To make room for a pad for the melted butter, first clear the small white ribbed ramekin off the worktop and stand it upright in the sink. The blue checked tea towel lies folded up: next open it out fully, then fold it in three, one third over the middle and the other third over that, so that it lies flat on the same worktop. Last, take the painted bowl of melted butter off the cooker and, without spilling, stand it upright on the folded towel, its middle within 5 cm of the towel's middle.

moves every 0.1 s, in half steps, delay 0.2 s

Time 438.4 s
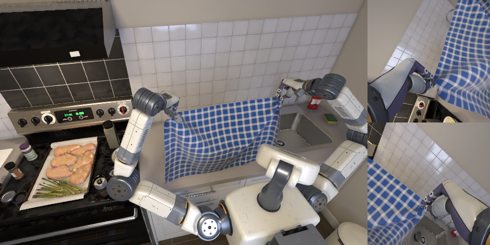C538 R610613443485590540468457584000t515535626i524549625m507552627r490543556l478542551e688635398 L488613414491591541445530422000t514462625i525451625m507448626r490457556l478458551e447648353

hold
hold
hold
hold
hold
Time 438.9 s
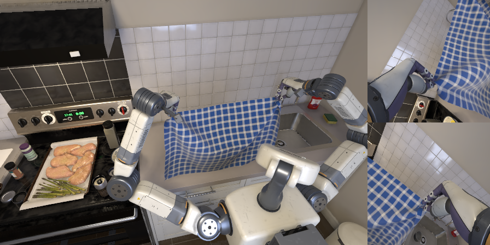C538 R610613443485590540468457584000t515535626i524549625m507552627r490543556l478542551e688635398 L488613414491591541445530422000t514462625i525451625m507448626r490457556l478458551e447648353

hold
hold
hold
hold
hold
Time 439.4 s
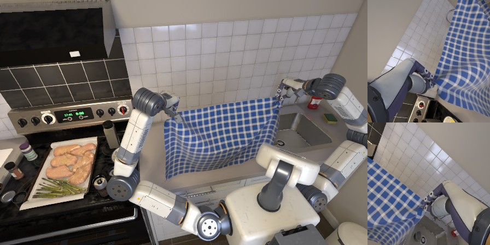C538 R610613443485590540468457584000t515535626i524549625m507552627r490543556l478542551e688635399 L488613414491591541445530422000t514462625i525451625m507448626r490457556l478458551e447648353

hold
hold
hold
hold
hold
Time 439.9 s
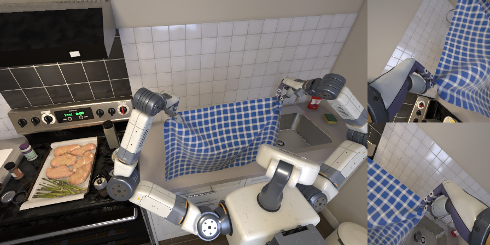C538 R610613443485590540468457584000t515535626i524549625m507552627r490543556l478542551e688635399 L488613414491591541445530422000t514462625i525451625m507448626r490457556l478458551e447648353

hold
hold
hold
hold
hold
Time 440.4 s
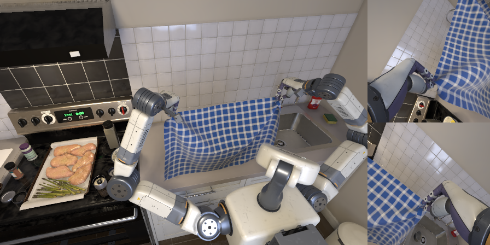C538 R610613443485590540468457584000t515535626i524549625m507552627r490543556l478542551e688635398 L488613414491591541445530422000t514462625i525451625m507448626r490457556l478458551e447648353

hold
hold
hold
hold
hold
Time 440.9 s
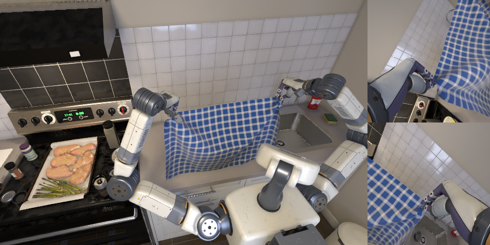C538 R610613443485590540468457584000t515535626i524549625m507552627r490543556l478542551e688635398 L488613414491591541445530422000t514462625i525451625m507448626r490457556l478458551e447648353

hold
hold
hold
hold
hold
